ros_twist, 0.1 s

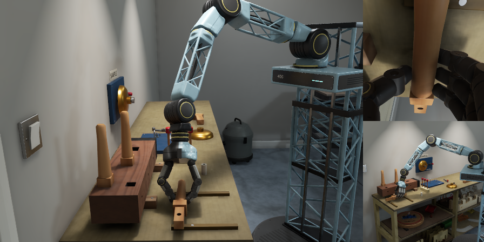R 868 199 907, 19 32 -93, -86 52 0, 30, tips 0 -27 175, 30 21 177, 0 26 178, -30 25 178. Camera 1332 1042 1411, -47 -84 -25, -87 50 -2

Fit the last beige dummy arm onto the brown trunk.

twist: {linear: {x: 0.031, y: 0.002, z: 0.070}, angular: {x: -0.45, y: -0.08, z: 0.32}}
gripper: {position: 0.015}
thumb: {thumb_x: 0.000, thumb_y: 0.000, thumb_z: 0.000}
index: {index_x: 0.000, index_y: 0.000, index_z: 0.000}
middle: {middle_x: 0.000, middle_y: 0.000, middle_z: 0.000}
ring: {ring_x: 0.000, ring_y: 0.000, ring_z: 0.000}
